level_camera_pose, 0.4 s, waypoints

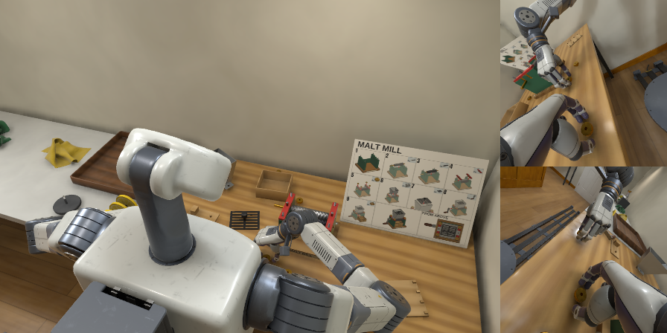R 21 1033 798, 0 100 0, -92 0 39, 37, tips 15 21 125, 23 73 126, 6 73 125, -10 41 66, -21 39 59. L -182 1033 799, 1 100 0, -100 0 4, 37, tips 15 -21 124, 23 -73 125, 6 -73 125, -10 -40 66, -21 -39 59. Base. Camera 1780, -2 63 78, 100 3 0
R505758449500600500408500539037t500500500i500500500m500500500r500500500l500500500 L455758450501600500400500504037t500500500i500500500m500500500r500500500l500500500 B500500500

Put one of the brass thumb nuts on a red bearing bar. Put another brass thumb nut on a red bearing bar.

R505759449500600500408500539037 L455758450500600500400500504038
